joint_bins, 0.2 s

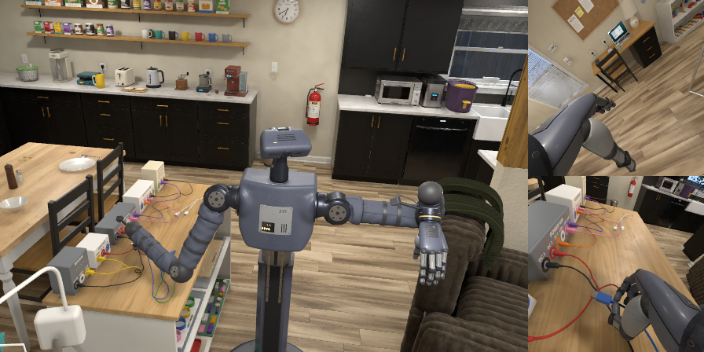R joints 21 20 114 97 -59 -80 86, -109 -655 58, -10 -35 -93, -91 40 -5, 0, tips 17 36 107, 19 53 108, 7 43 68, -10 41 61, -21 40 55. L joints 8 88 34 111 90 -95 20, 410 452 472, 0 0 -100, -100 0 0, 96, tips 15 12 123, 21 -106 124, 4 -106 125, -13 -107 122, -28 -104 102. Torso joints 802. Base. Camera 1430 78 1198, -90 -9 -42, -11 99 4

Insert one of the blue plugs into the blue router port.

118 126 130 129 154 140 95 0 128 128 128 128 128 128 128 128 128 128 128 128 128 128 128 128 128 128 128 128 128 128 255 128 128 128 128 128 128 128 128 128 128 128 128 128 128 128 128 128 128 128
